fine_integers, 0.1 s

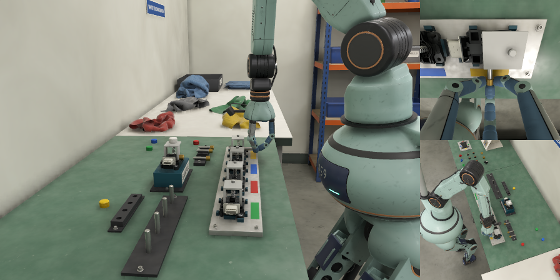R 164 -275 33, 1 1 -100, -70 -71 -1, 7, tips 0 -15 146, 12 7 146, -4 2 142. Base. Camera 471 773 364, -14 -95 -27, -99 15 -2
16399,-27507,3350,-28948,11904,-101,663,0,-1510,14588,1238,708,14616,-399,227,14244,0,0,0

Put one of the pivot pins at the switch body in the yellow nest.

16820,-27653,3399,-28945,11907,-110,43,0,-525,14102,353,-395,13941,-196,62,14083,-4,-15,0
